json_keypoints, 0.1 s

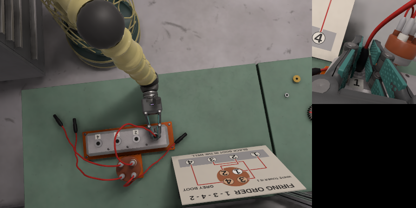R 748 -582 110, 56 -83 0, -83 -56 2, 16. Camera 779 -642 1175, -8 16 -98, 89 45 0
{"arm": {"points": [680.1, -482.3, 110.1, 762.6, -571.3, 109.7, 732.7, -591.7, 110.2]}}

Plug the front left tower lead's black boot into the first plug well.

{"arm": {"points": [680.9, -482.4, 98.1, 756.9, -575.8, 96.2, 740.4, -587.1, 96.5]}}
